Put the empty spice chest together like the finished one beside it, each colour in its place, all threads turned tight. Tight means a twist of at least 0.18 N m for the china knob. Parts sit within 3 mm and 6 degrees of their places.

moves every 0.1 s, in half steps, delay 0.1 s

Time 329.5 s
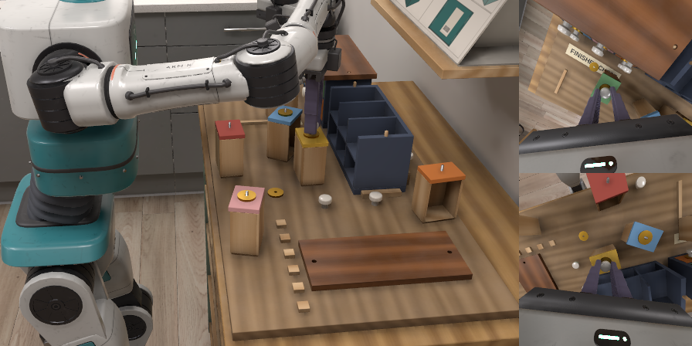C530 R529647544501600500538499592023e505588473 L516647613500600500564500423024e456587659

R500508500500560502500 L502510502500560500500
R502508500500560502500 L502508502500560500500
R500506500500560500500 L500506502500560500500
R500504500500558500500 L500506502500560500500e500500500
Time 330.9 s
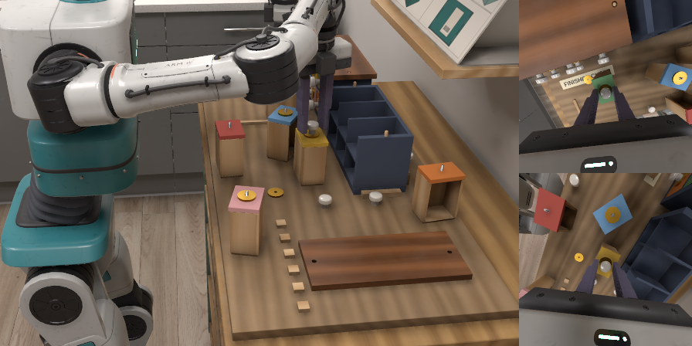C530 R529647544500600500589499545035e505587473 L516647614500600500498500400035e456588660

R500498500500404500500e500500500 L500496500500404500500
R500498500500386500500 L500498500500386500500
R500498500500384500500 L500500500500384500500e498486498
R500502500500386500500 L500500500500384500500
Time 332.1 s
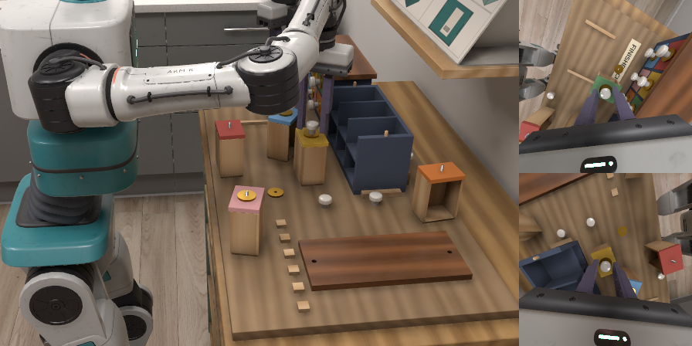C530 R529647544500600501401500513035e506592473 L516647614500600500557500582035e456583659

R500500500498386498500e500500502 L500500500500384500500e496488499
R500500502500386500500 L500500500500384500500
R500500500500386500500 L500500500500384500500
R500500500500384500500e500502500 L500500500500384500500
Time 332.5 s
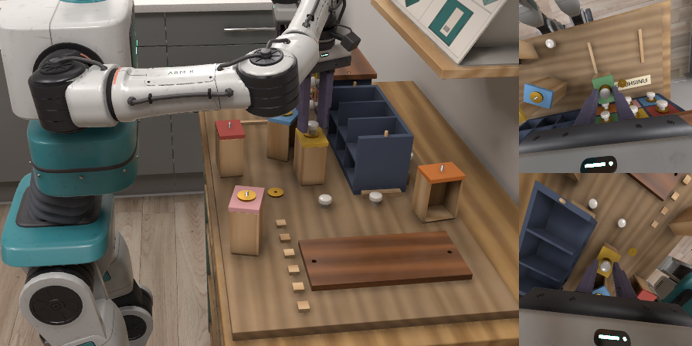C530 R529647544500600501426500432035e506593473 L516647614500600500473500596035e455581658

R500500500500384498500 L500500500500386500500
R500500500500386498500 L500500500500386500500e496486497
R500500498500386500500 L500500500500384500500
R502500500500384500500 L500500500500384500500
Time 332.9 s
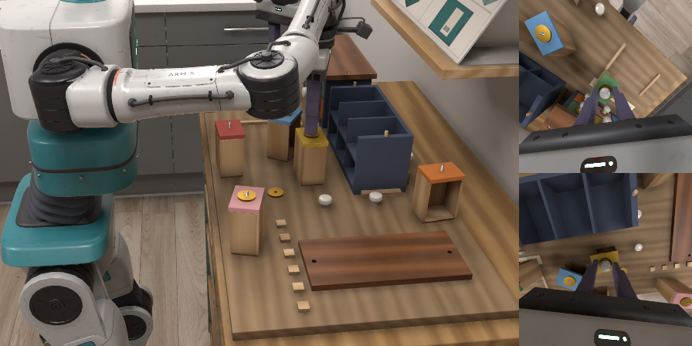C530 R529647544500600500505500400035e506594474 L516647614500600500409500540035e455579658

R500500500500392498465e500502498 L500500500500392500465
R500500500500434498500 L500500500500434500500
R500500500500478500500 L500500500500478500500
hold
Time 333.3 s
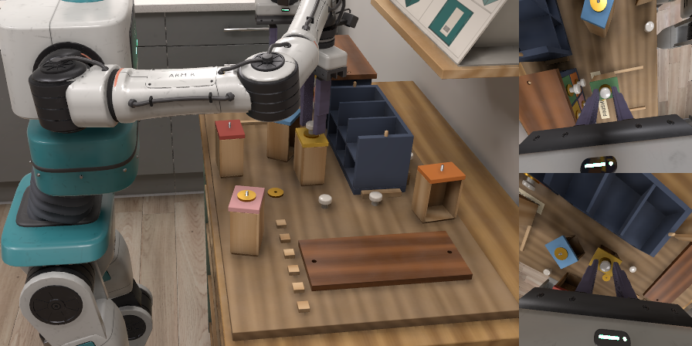C530 R529647544500600500554500416025e506594474 L516647614500600500401500490024e454577658

L500500500
hold
hold
hold
R500510500502548500500 L500510500500548500500
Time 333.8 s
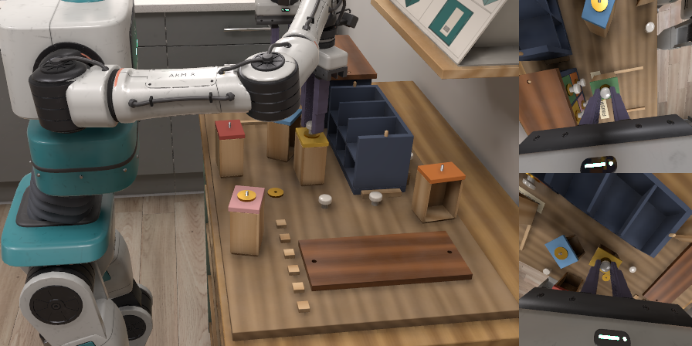C530 R529647544500600500553500415024e506594474 L516647614500600500400500490023e454577658

R500520500502598500500e501504496 L500520500502598500500e504512501
R500520500500614502500e501502496 L500520500502614500500e504512501
R500520500499616504500e500506498 L500520500500616502500e501516504
R500522500499616504500e500506498 L498520500500616502500e501518504
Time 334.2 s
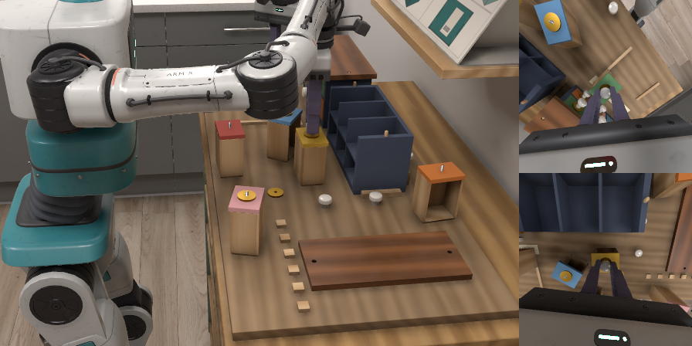C530 R529647544501600501477501403024e506593474 L516647614501600500423501564023e455579658

R500522500501616504500e501506496 L498520500500616502500e501518504
R500522500501618504500 L498520502500618502500e501516504
R500520498499618504500 L498520502499618504500
R500520498499616504500 L498520502502616502500
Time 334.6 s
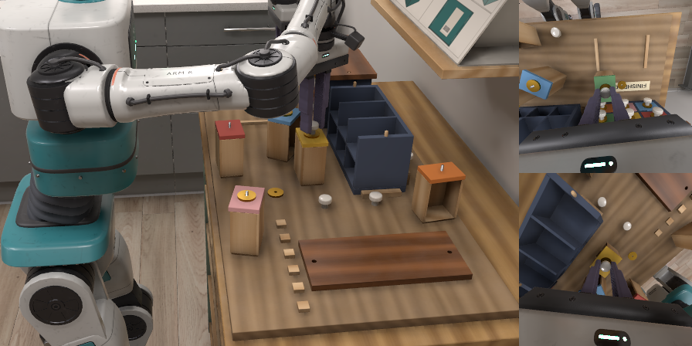C530 R529647544501600501410502455024e506592473 L516647613501600500500500600023e455581659

R500522498499616504500 L498520502502616502500
R500522498499616504500e500502498 L497520504501618504500
R500522498497616504500e500496502 L497520504501618504500
R500522498499618506500 L497520504502616502500
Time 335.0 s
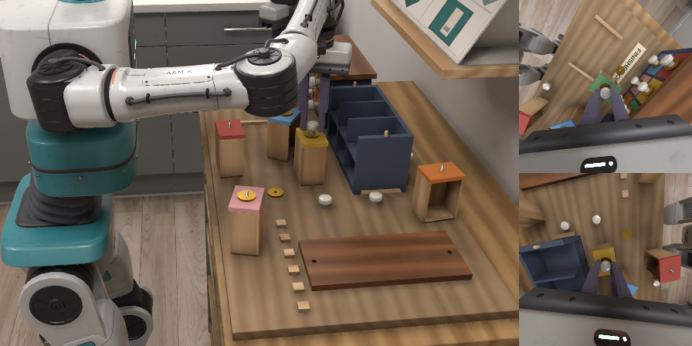C530 R529647544502600501408501540024e506591473 L516647613501600499577500564023e456584659

R500522498499618506500 L497520504502616502500e500506502
R500522500499616504500 L497520504504616503500
R500520500499616504500 L499520504504616503500
R500520500499618504500 L499520504502618502500
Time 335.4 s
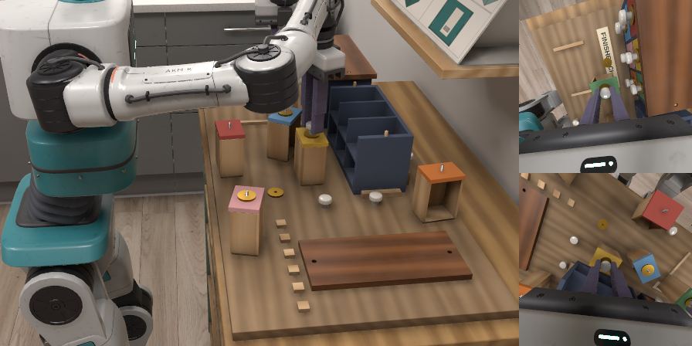C530 R529647544502600501472500596024e506591473 L516647613501600500598499482023e456585659

R500520500501618504500e500500498 L499520504500618502500
R500520500501616504500e499498494 L499520504502616502500
R500520500501616504500e500498498 L500520502502616502500
R500520500499618504500 L500520502502618502500
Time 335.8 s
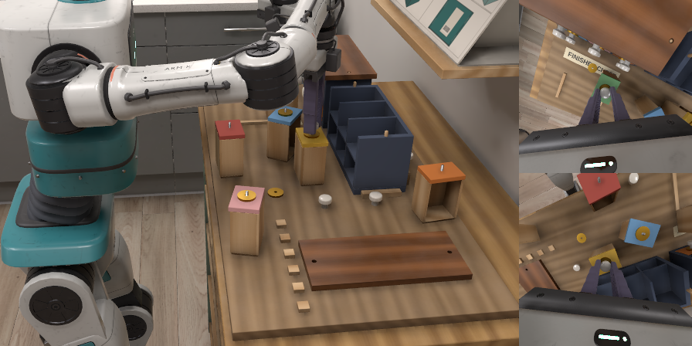C530 R529647544501600501556499583024e505589473 L516647613501600500549499413023e456587659

R500520500499618504500 L500520502502618502500
R500520500499618504500 L500520502502620502500e502508500
R502520498500612502500 L499518504502612502500e500508502
R501520496500572502500 L499516504502570502500e500508502
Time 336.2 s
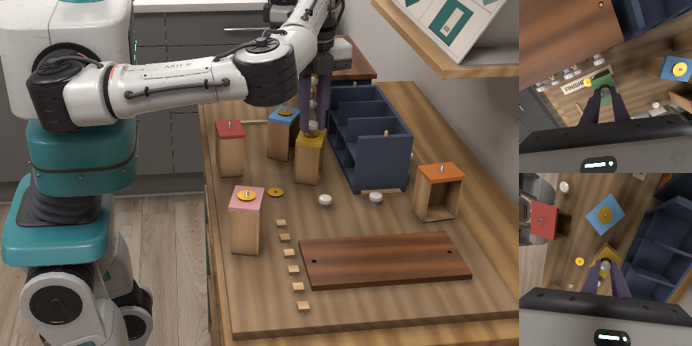C530 R529647544501600501599499513023e505588473 L516647613502600499467500406024e456588660

R500520498 L497516504501528504500e502502498
Le502500498
hold
hold
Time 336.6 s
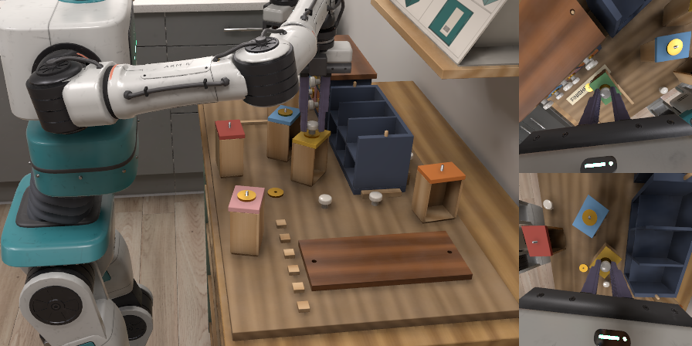C530 R529647544501600502600499502023e505588472 L516647613501600500457501410024e456588659

hold
L497508504
L497502504500504502511
L497500504
R500520498498502502500
hold
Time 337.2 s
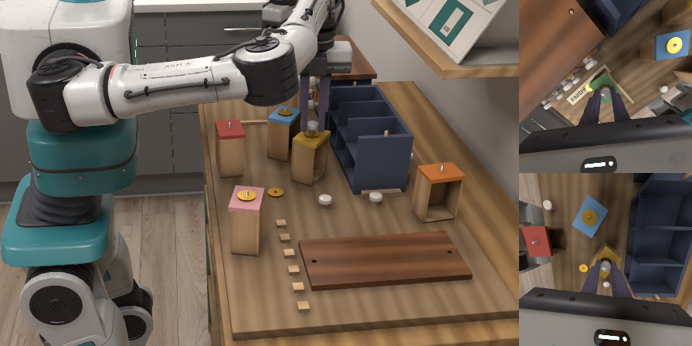C530 R529647544501600501600499502023e505588472 L515647614501600500456500410033e456588660

L502502500500492502500
L504500501500454502500
L504498501500416502500
L502498500500398500500
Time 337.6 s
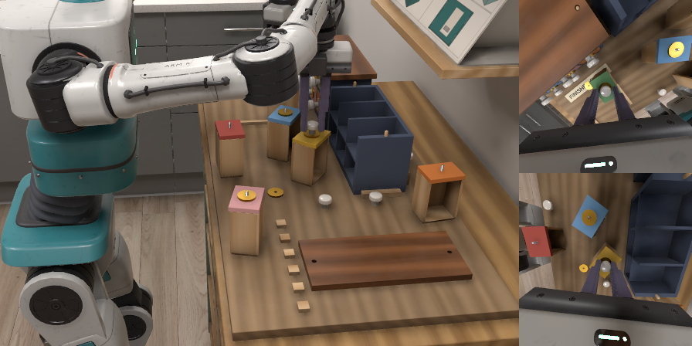C530 R529647544501600501600499501023e505588472 L515647614500600500479500402035e456588659

L502500500500394500500
L502502500500392500500e500492498
L502502500500400502465
L502502498500438500500
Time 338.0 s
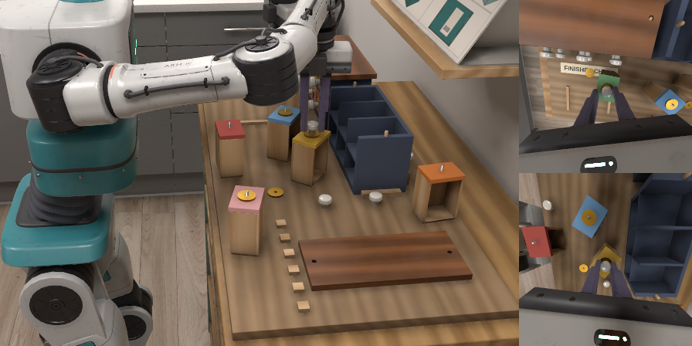C530 R529647544501600501600499501023e505588472 L515647614500600500555500417035e456586659

L502502500500478500500
hold
hold
hold
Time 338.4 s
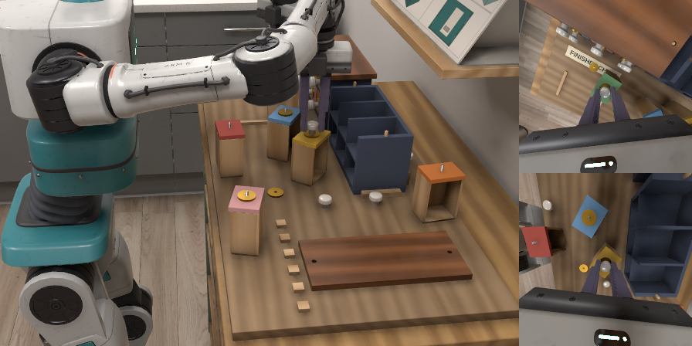C530 R529647544501600501600499501023e505588472 L515647614500600500570500428023e456586659

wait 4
L504504501
hold
hold
hold
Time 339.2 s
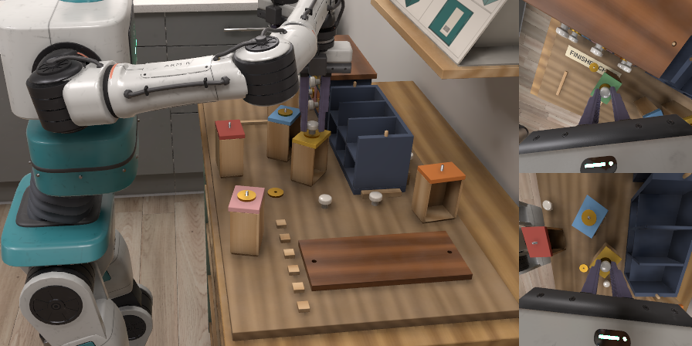C530 R529647544501600501600499501023e505588472 L515647614500600500569500428023e457586659

L504514501500546500500
L504522501500590500500e497508504
L498524502500608502500e497508504
L496522501500610502500e497510504
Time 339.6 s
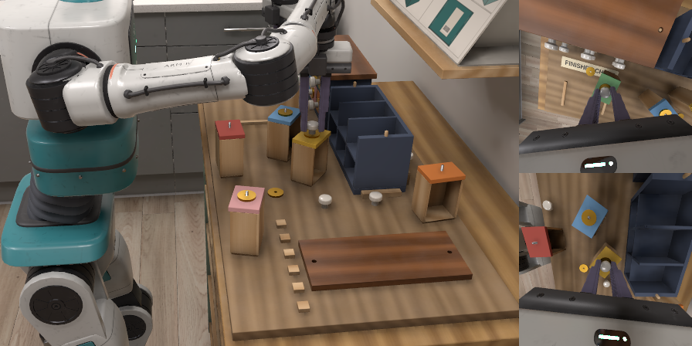C530 R529647544501600501600499501023e505588473 L516647613501600500534500406024e456587659

L498520502502612502500
L498520502501606504500
L500518502501566504500
L497516504499526504500
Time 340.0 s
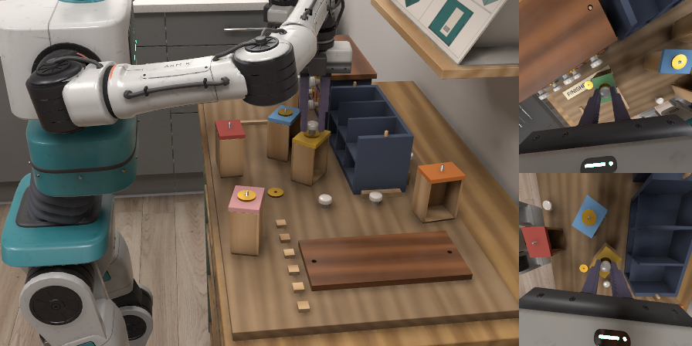C530 R529647544501600501600499501023e505588473 L516648613501600500462501408024e457588659

hold
hold
hold
R500506498
R500496498498494502500
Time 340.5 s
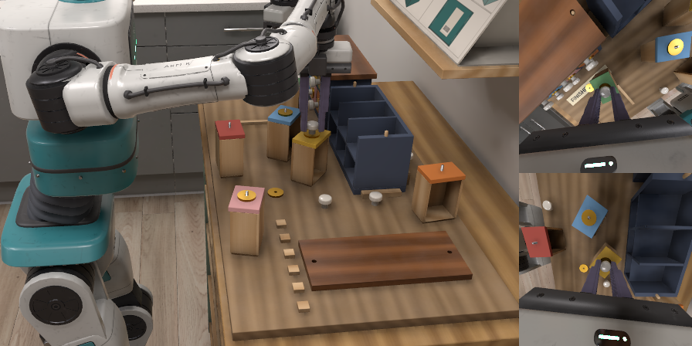C530 R529647544501600501600499501023e505588473 L516648613501600500457500410023e457589659

R500494498498460502500 L498514502
R500494502500422500500e500500500 L498512502
R500500502500406500500
R502500500500404500500
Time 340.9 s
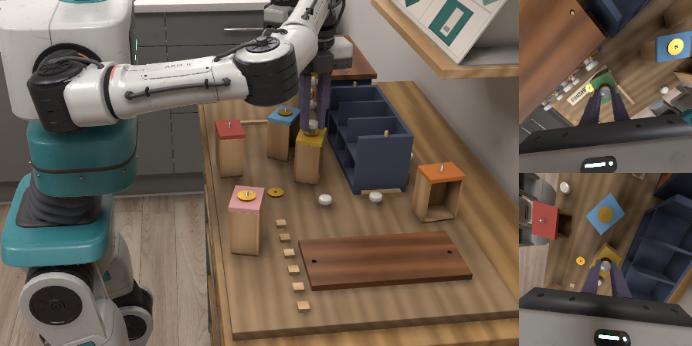C530 R529646544500600501588499548023e505588473 L516648613501600500457500410023e457589659

R502500500500404500500 L497510504
R502502500500406500500e500500500 L497510504500502502500
R500502502500406498500 L498508502
R500500502500404498500
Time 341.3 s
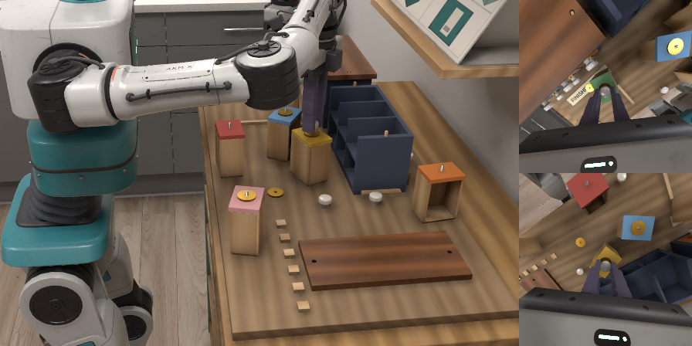C530 R529646544500600501534499594023e505589473 L516648613501600500456500410023e457588659

R500500500498404500500
R502500500498404500500 L498506502
R502500500500404500500e500502500
R500500500500404500500 L498504502
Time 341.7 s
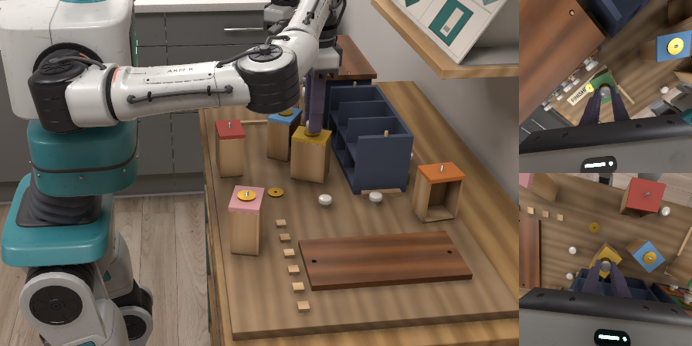C530 R529646544500600501462499593023e506591473 L516648613501600500456500410023e457588659

R500500500500404498500
R500500502500404498500
R500500500500404500500e500500500 L498502502
R500500500500404500500
